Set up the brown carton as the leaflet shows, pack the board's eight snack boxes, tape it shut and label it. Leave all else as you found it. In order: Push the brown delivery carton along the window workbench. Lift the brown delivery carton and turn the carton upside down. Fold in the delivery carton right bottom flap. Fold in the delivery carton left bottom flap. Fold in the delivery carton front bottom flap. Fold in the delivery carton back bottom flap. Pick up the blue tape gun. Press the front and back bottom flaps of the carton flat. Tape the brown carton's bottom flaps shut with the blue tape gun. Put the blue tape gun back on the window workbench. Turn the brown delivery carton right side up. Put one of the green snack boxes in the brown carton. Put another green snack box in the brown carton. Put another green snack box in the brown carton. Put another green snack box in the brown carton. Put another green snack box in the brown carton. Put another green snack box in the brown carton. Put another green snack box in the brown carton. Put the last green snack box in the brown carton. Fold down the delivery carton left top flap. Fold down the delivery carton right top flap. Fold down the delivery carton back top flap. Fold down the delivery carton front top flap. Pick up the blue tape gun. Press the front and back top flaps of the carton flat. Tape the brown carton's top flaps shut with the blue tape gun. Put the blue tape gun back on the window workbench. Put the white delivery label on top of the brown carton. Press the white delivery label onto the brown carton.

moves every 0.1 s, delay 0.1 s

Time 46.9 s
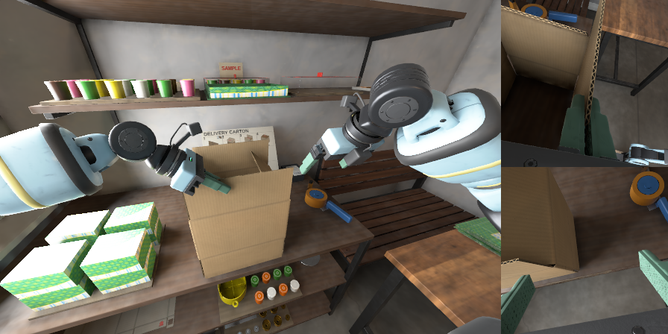C530 R548555345486585551597500526110e618551298 L486565335574564520527499404003e393539268 E485529

L495500485 B514491500
L494500484 B515491500
L494500483e489498490 B515490500
L495500484e490496490 B515490501
L496500484 B514490501
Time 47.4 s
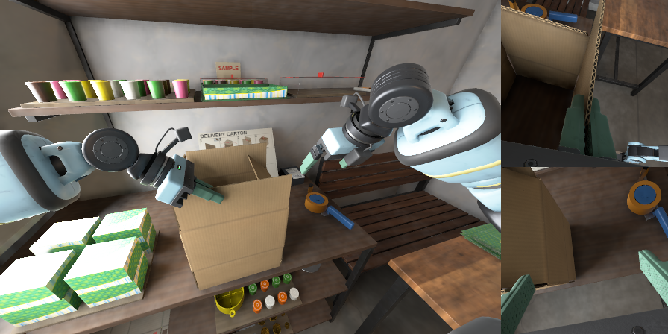C530 R548555345486585551597500526110e618551298 L484565326574564520527499404003e387538263 E485529

L495499483 B515490500
L494500483 B515491500
L495500484 B514491500
L495500485 B514490501
L495499484 B514490501
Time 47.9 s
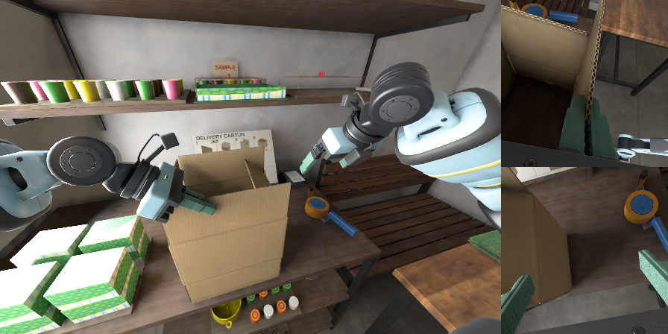C530 R548555345486585551597500526110e618551298 L481565317574564520527499404003e381537257 E485529

L495499485 B514491500
L495500485e492498489 B514491500
L495500485501501499500e492499489 B514491500
L495500485e492501489 B514491501
L495500485e493501489 B513491501
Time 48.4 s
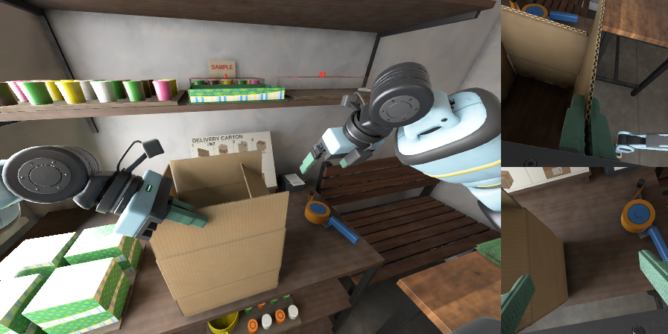C530 R548555345486585551597500526110e618551298 L478565309574564520527499404003e376536251 E485529

L496500486 B513492500
L496500486 B512492500
L496500486 B512492500
L495499488 B512492501
L496500488 B511493500
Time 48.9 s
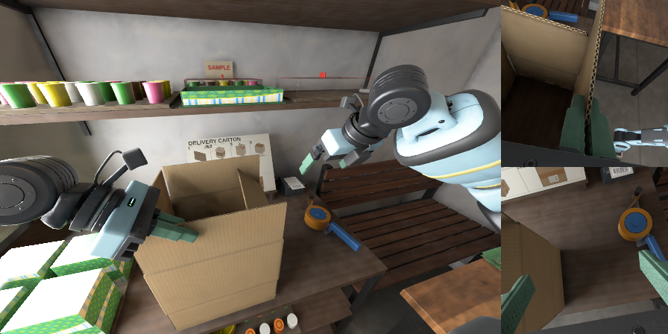C530 R548556345486585551597500526110e618552298 L475566301574564520526499404003e372537246 E485529

L496500489 B510493500
L497500489 B510493500
L497499489 B510494501
L497499490 B509494501
L497500491 B508494500
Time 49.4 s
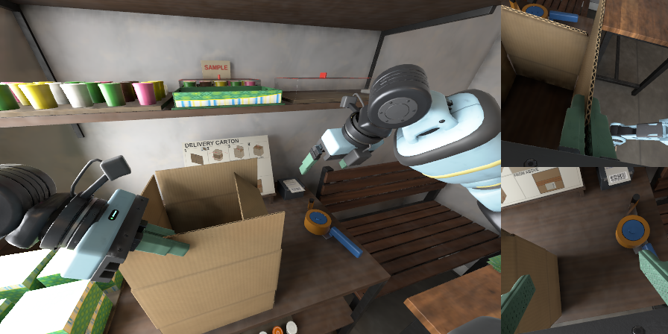C530 R548556345486585551597500526110e617551298 L473566295574564520526499404003e369538241 E485529

L497500491 B508495500
L498500492 B507495500
L497499493 B507496500
L498500494 B506496500
L499500494 B505497500
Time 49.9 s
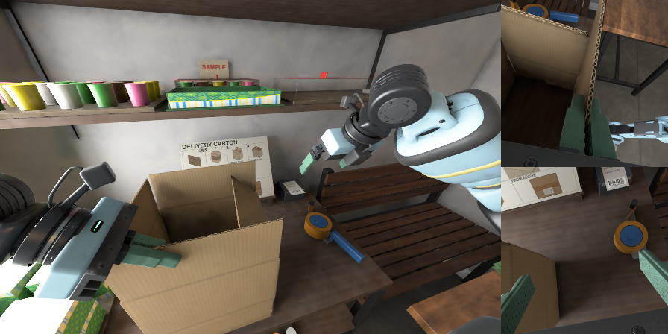C530 R548556345486585551597500526110e617551298 L472566291574564520526499404003e367538237 E485529

L499500495 B504497500
L499499495 B504497500
L499499496500501499500 B503498500
L499500498 B502499500
L499500498 B502499500
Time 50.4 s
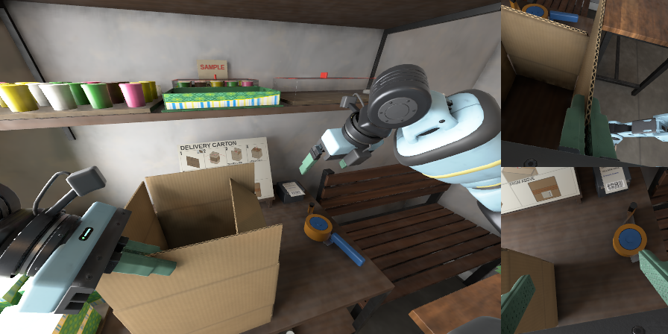C530 R548556345486585551597500526110e617551298 L471566288574564520526499403003e366538235 E485529

hold
hold
hold
hold
hold
hold
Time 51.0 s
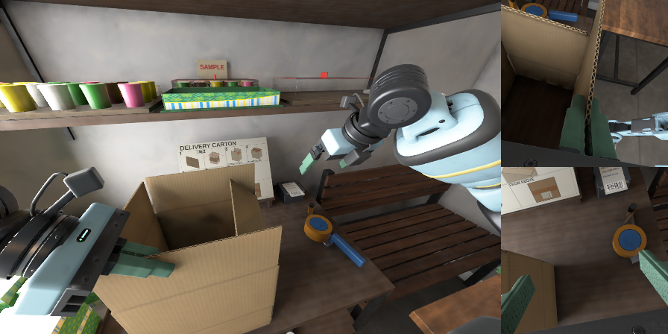C530 R548556345486585551597500526110e618551298 L471566288574564519526499403003e366539235 E485529

L500500500501500500500 E501501
E514513
E540536
E569562
E585576
E579570
